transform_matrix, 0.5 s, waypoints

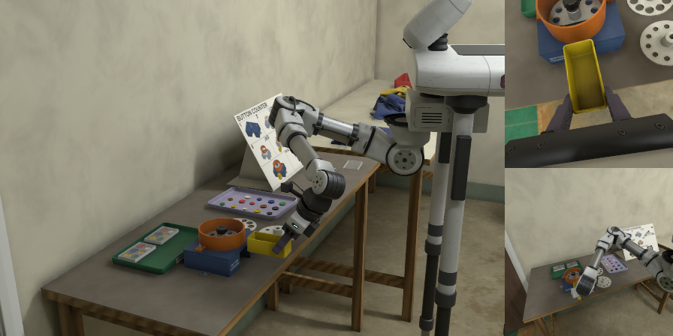R 560 298 77, 54 -15 -83, -26 -96 1, 49. Base. Camera 363 1716 781, 18 -93 -32, -98 -18 -3
matrix: 0.799 -0.264 0.541 0.560 -0.213 -0.965 -0.155 0.298 0.562 0.008 -0.827 0.077; gripper: 0.049
base: 0.000 0.000 0.000

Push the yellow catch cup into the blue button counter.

matrix: 0.797 -0.269 0.541 0.560 -0.221 -0.963 -0.154 0.299 0.563 0.003 -0.827 0.054; gripper: 0.040
